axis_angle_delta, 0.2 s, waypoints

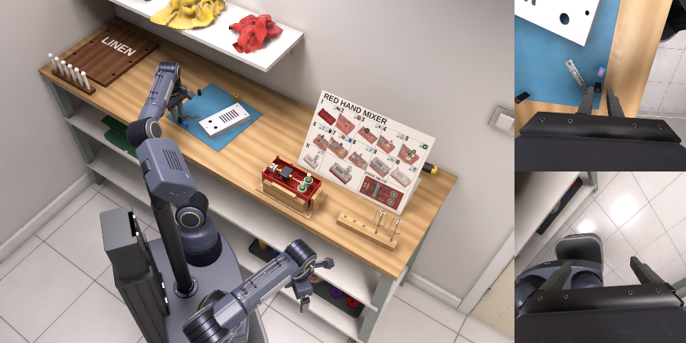R 295 -241 68, 0 0 -100, -1 -100 0, 110. L 104 620 59, 0 0 -100, -81 -59 0, 23. Base. Camera 17 -838 1484, 17 60 -79, 95 -30 -2

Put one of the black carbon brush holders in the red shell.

right position: 0.0 0.0 0.0
left position: 0.4 0.2 -0.7; rotation: 0.13 0.03 0.99 2.1
base: 0.0 0.0 0.0
